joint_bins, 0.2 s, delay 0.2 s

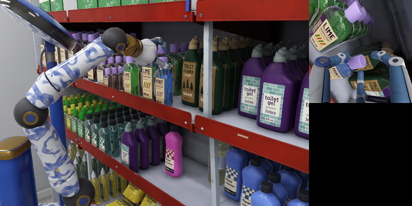R joints -37 -27 -13 84 34 62 24, 334 214 562, 49 81 -32, 82 -31 48, 60, tips 0 -39 147, 33 19 147, -33 19 147. Torso joints 536. Camera 419 -860 696, -10 96 -27, 99 10 -1

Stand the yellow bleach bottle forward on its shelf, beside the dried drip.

129 118 120 124 127 144 128 134 128 128 128 128 128 128 128 128 128 128
